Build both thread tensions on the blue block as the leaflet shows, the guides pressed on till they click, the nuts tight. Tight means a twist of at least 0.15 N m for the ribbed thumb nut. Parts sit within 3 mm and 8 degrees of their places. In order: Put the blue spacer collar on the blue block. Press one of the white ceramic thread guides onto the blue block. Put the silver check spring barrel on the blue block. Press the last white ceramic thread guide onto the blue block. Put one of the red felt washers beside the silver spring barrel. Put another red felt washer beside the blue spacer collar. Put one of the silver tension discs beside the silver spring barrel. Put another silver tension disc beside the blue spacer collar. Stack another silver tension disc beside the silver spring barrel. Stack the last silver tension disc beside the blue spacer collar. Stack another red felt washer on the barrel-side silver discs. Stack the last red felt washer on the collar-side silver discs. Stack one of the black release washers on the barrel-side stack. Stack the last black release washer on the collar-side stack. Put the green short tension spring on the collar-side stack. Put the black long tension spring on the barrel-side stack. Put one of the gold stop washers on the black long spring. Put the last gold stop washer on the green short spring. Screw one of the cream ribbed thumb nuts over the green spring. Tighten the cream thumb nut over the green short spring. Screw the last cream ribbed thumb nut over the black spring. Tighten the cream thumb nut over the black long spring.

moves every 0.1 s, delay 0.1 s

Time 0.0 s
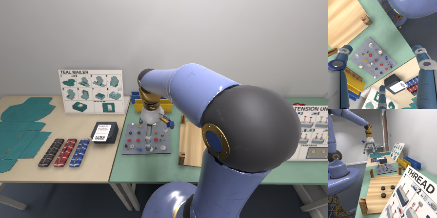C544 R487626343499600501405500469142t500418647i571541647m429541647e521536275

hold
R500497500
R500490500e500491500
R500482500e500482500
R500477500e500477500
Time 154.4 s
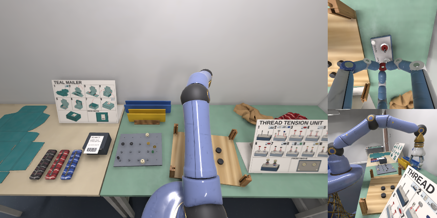C544 R555666415500600499565501576016t500484633i514509633m487507633e526582343

R515511503
R505510501
R500506501
R500502500
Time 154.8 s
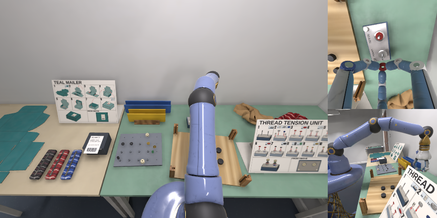C544 R563669417500600500564500577016t500484633i514509633m487507633e532587345

R500500500
hold
hold
R500500500
hold
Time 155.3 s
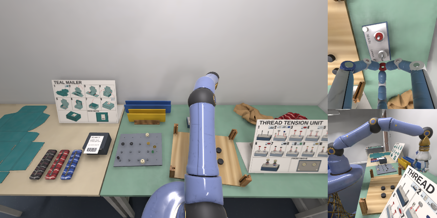C544 R563670417500600500564500577016t500484633i514509633m487507633e532587345

hold
R498509500
R497517500
R498516500
R501510499
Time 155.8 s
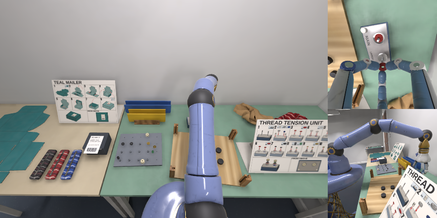C544 R562675417500600500564500577016t500484633i514509633m487507633e532588346

R502506499
R502504499e497504502
R502503500e497504502
R501503500e499502501
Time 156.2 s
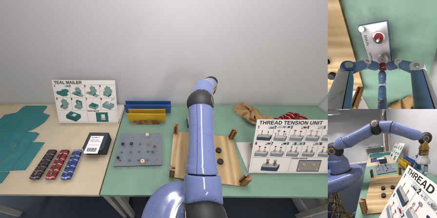C544 R563677417500600500564500577016t500484633i514509633m487507633e531590346

hold
hold
hold
R500505500m504499498
R500510500
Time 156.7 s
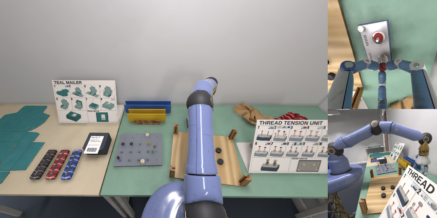C544 R563678417500600500564500577016t500484633i514508633m487507632e531591347

R500513500
R500513500
R500513499
R500509500i495498497m503499499
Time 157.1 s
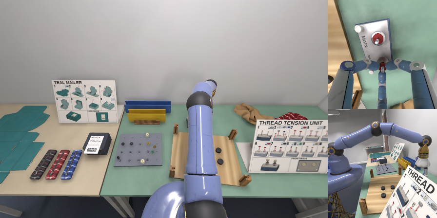C544 R563683417500600500564500577015t500484633i514508633m487507633e531593348

R500504500t500501500i498499499m501500500
R500501500t500499500i501500500m499500500
Rt500498500m499501500
Rt500497500i502501500m498501500
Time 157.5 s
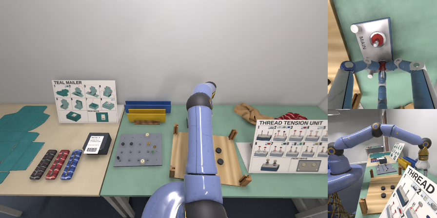C544 R563686417500600500564500577016t500484633i514509633m487507633e531594348

Rt500495500i504503500m495503500
hold
Ri502501500
Ri501500500
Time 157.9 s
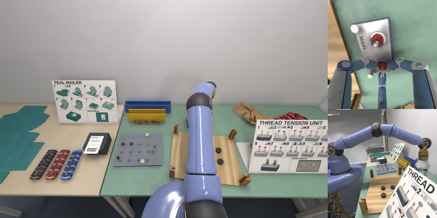C544 R563686417500600500564500577025t500479633i518511633m483509633e531594348

Rm499501500
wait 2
R500486500
R498472500
R488461498500498500500
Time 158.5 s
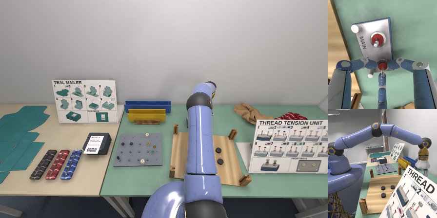C544 R563684417500600500564500577027t500478633i518511633m481511633e531593347

R476459497500495500500
R462467494499493500500
R451480491499493500500
R446491489499494500500
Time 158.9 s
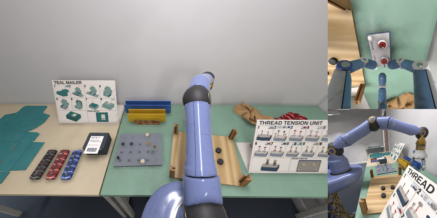C544 R554668416500600501559500581027t500478633i518511633m481511633e525582343

R445497487499494500500
R445501486500494500500
R445504485500493500500
R446505483499493500500
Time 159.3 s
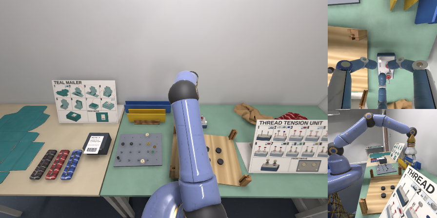C544 R531666411500600501552499586027t500478633i518511633m481511633e512574337

R446506482499493500500
R447508481499494500500e472494485
R448509480500494500500e473495485
R448510479500494501500e475496485
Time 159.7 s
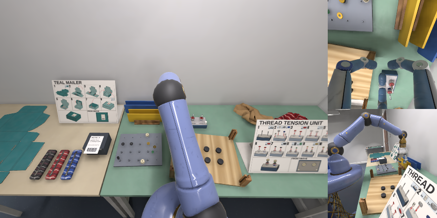C544 R508669403501600500543500590027t500478633i518511633m481511633e501570331

R449510478500493501500
R449510477500493500500
R449511476500494500500
R450512474499494500500
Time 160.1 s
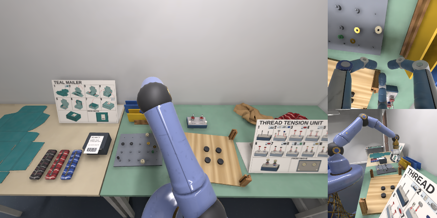C544 R486673394500600501534499594027t500478633i518511633m481511633e490568325

R452512474499493500500
R452513473500493500500
R453513472500494501500
R457514472500494501500
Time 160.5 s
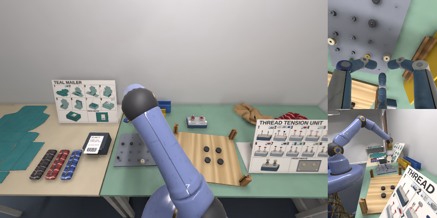C544 R465679383501600500525500597027t500478633i518511633m481511633e481569319

R462515475500494500500
R473514481500494500500
R483511488500495500500
R492507494
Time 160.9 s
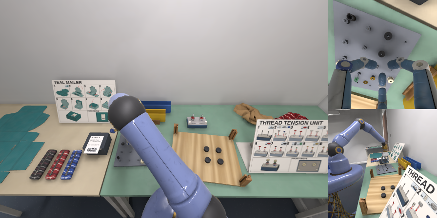C544 R450685373501600500517500599027t500478633i518511633m481511633e474571315

R497503497
hold
hold
hold
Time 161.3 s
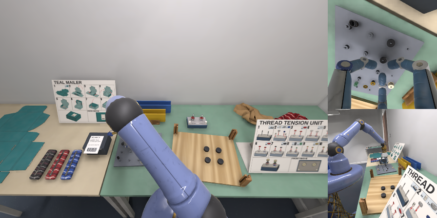C544 R447687371501600500515500599027t500478633i518511633m481511633e472572314

hold
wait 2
R500507501
R500515502
R500517501
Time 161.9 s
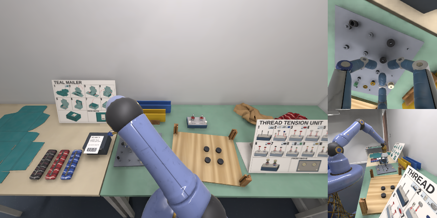C544 R447688372500600500515500599027t500478633i518511633m481511633e472573315

R500514500
R500510500
R500507500
hold
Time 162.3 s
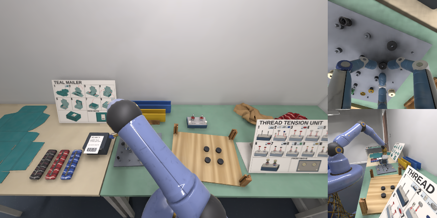C544 R447694372501600500515500599027t500478633i518511633m481511633e471577317

hold
hold
Rt500505500i496498500m505497500
hold
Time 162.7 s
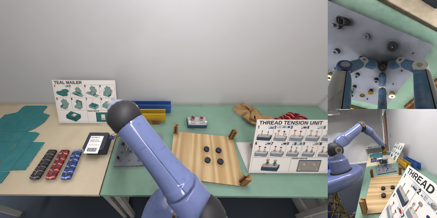C544 R447695372500600500515500599027t500479633i518511633m481511633e471577317

Rt500505500i496497500m505497500
Rt500504500i495497500m505497500
Rt500504500m505497500
Rt500501500i498499500m502499500
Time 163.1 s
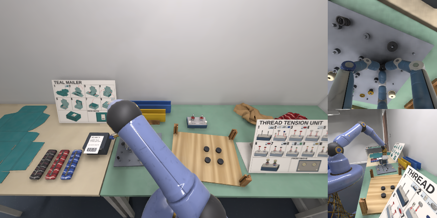C544 R447695372500600500515500599015t500485633i514508633m487507633e471577317

Rt500501498i497499497m503498497
Rt500502497i495498496m505497495
hold
hold
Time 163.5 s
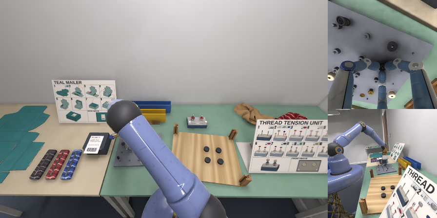C544 R447695372500600500515500599014t500485632i513507632m488507633e471577317

R500496500m505498497
R501491500
R502484502
R505479505
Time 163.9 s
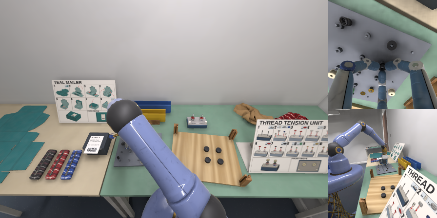C544 R448692372500600500515500599014t500485632i513507632m488507633e471576317

R516477514
R529477524
R539480530
R544483532e521496515
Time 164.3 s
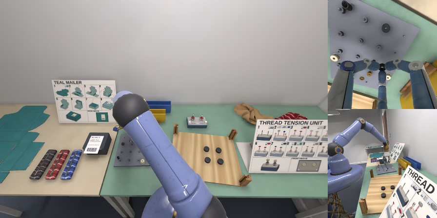C544 R456683379500600500515500599014t500485632i513507632m488507633e476571317

R546485531e521498516
R547487529e522499516
R548488528500500500500t500502499i497498498m503498498e524500516
R549489527e524502516
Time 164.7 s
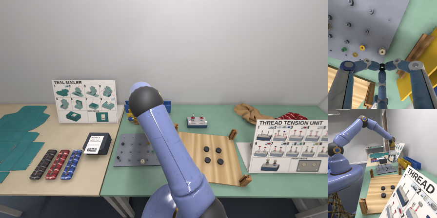C544 R473678390500600500515500599014t500485632i513507632m488507633e486570324

R550489527e524503516
R550490525e525504516
R551490523500500500500e525504515
R552490522
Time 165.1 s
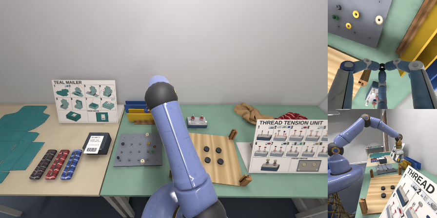C544 R494673401500600500514500599014t500484632i513507632m488507633e496571330

R552490520
R553491519
R554492518
R554493517
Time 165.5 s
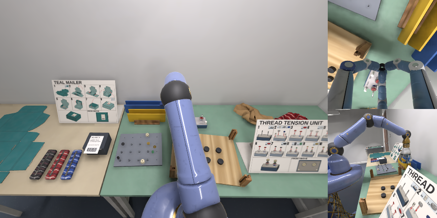C544 R519668411500600500514500599014t500484632i513507632m488507633e508573336

R554494514500500500500
R552495512
R544498509
R532502506
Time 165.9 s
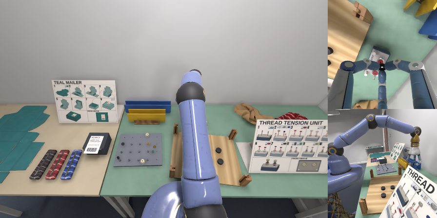C544 R541666417500600500514500599014t500484632i513507632m488507633e520579341

R518507503
R507509501
R501506500
hold
